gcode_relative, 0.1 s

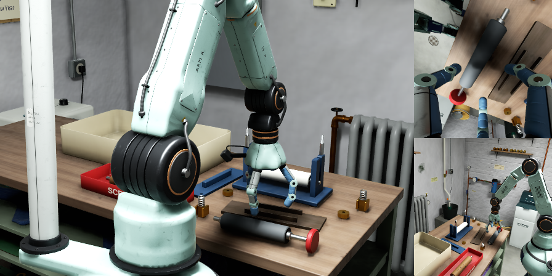R 361 -83 86, -1 -3 -100, 99 -14 -1, 88, tips 0 -53 147, 45 26 146, -45 26 147. Base. Camera -835 -469 638, 87 39 -30, 41 -91 0

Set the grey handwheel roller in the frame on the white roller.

G91 G1 X-0.6 Y0.2 Z-10.5 A0.0 B0.0 C0.2 S88.5
